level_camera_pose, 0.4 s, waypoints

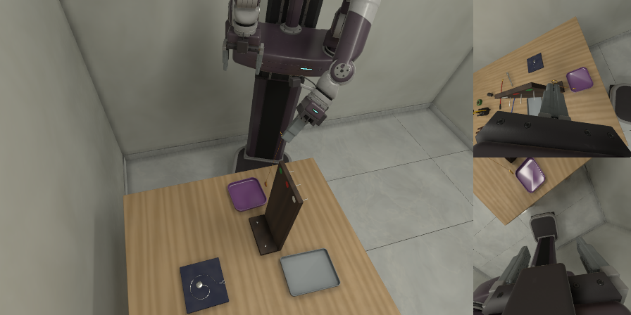R 46 551 814, 0 100 0, -99 0 13, 94. L 180 610 570, -54 76 -35, 11 48 87, 0. Base. Camera 973, 4 78 62, 100 -5 0
R512638453500600500401500513094 L545653392446576465511548587000 B500500500

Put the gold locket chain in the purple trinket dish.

R511638454500600500401500513094 L530651394458585469554551567000
